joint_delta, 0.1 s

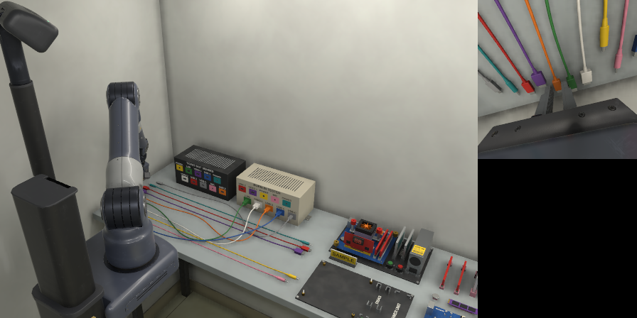R joints -40 59 79 20 34 -65, 442 378 826, 1 25 -97, -100 2 0, 19. Torso joints 543. Base. Camera -652 -841 1825, 74 47 -48, 54 -84 -1

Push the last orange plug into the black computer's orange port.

R501511498506491493500 B500500500
